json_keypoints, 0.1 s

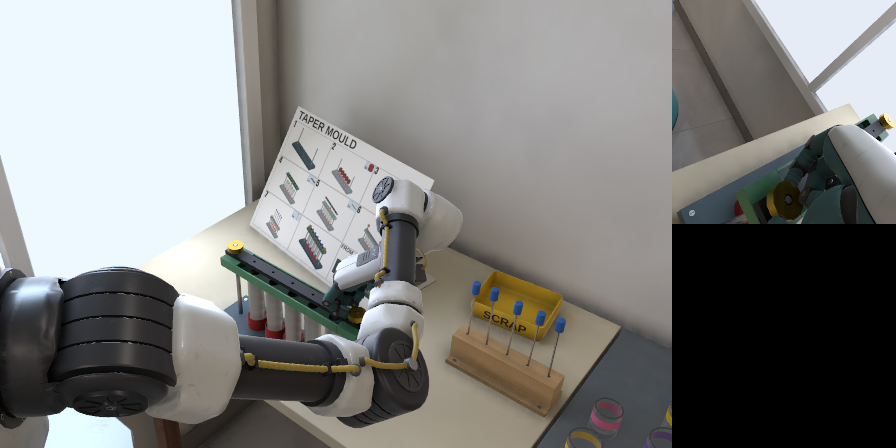R 433 -449 949, 0 1 -100, 24 97 1, 14, tips 18 25 107, 17 65 109, 7 44 74, -10 41 66, -21 39 60. Base. Camera -426 -314 1729, 82 -10 -56, -11 -99 1
{"arm": {"points": [433.1, -450.1, 1068.6, 428.9, -465.9, 948.5, 436.9, -432.9, 948.7], "thumb": [17.6, 25.4, 107.0], "index": [17.3, 64.8, 108.8], "middle": [6.6, 43.9, 74.5], "ring": [-9.8, 40.6, 65.7], "little": [-21.1, 38.8, 59.7]}, "base": [0.0, 0.0, 0.000]}

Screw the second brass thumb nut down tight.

{"arm": {"points": [433.1, -450.4, 1067.9, 429.1, -460.0, 948.0, 436.0, -441.2, 947.9], "thumb": [17.1, 28.9, 105.1], "index": [17.8, 63.6, 106.2], "middle": [6.6, 43.9, 72.5], "ring": [-9.8, 40.6, 65.1], "little": [-21.1, 38.8, 58.2]}, "base": [0.0, 0.1, 0.000]}
